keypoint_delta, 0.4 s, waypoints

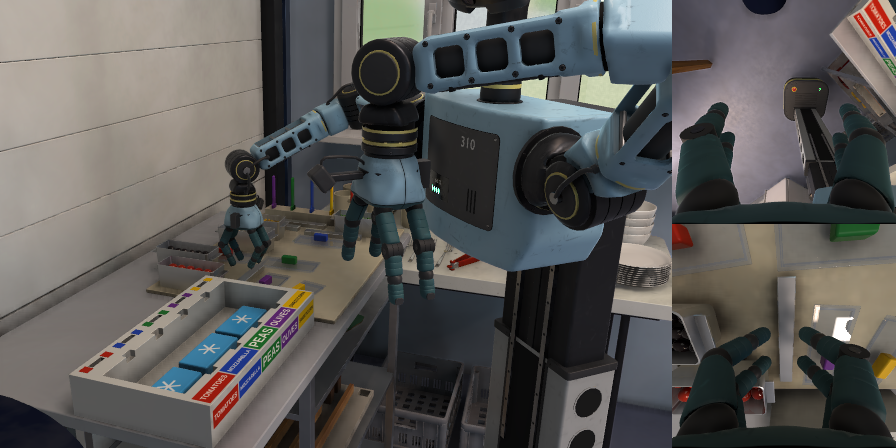R -206 555 1404, 0 100 1, 95 0 -32, 29, tips 18 -21 131, 19 23 131, -19 23 131, -19 -23 131. L 59 281 687, 0 100 0, -37 0 93, 112, tips 19 66 131, 19 -66 131, -19 -66 131, -19 66 131. Base. Camera 619, 0 32 95, 100 -1 0

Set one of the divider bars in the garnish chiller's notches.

R499514491504500498495499500t500500500i500499500m500499500r500502500 L500500500 B500500500
